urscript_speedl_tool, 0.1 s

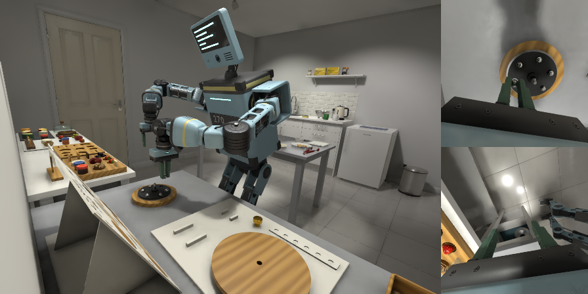R -385 300 1173, 0 100 0, 78 0 63, 70. L -221 350 838, 1 100 0, -73 1 -69, 14. Base. Camera 1237, 1 25 97, 100 -5 0

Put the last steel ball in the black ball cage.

speedl(in_tool([0.000, 0.000, 0.000, 0.00, 0.00, 0.00]), a=5) # right
rq_move(93) # right
speedl(in_tool([-0.067, 0.015, 0.000, 0.00, 0.00, 0.00]), a=5) # left
rq_move(233) # left
set_base([0.000, 0.000, 0.00])
